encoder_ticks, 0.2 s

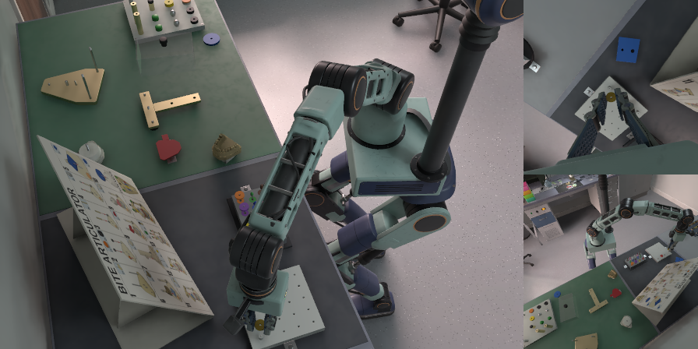R joints -54 45 13 56 -9 80 -9, 337 550 82, 0 0 -100, 97 -26 0, 20. Torso joints 238. Base. Camera 325 976 1138, 0 -60 -80, -100 1 -1
1429,2566,2199,2682,1940,2953,1941,20,238,0,0,2048

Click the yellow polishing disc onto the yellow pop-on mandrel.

1465,2485,2200,2791,1953,2925,1942,12,238,0,0,2048
